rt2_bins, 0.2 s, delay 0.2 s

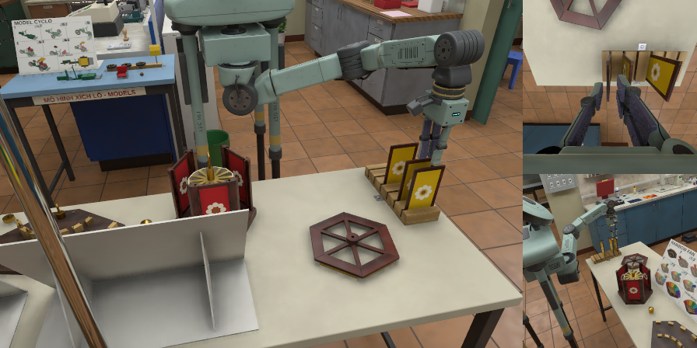R 694 370 194, 0 0 -100, -100 4 0, 22. Base. Camera 1348 -186 644, -82 18 -54, 23 97 -3

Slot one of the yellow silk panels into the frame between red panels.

0 128 128 109 128 128 128 208 128 128 128
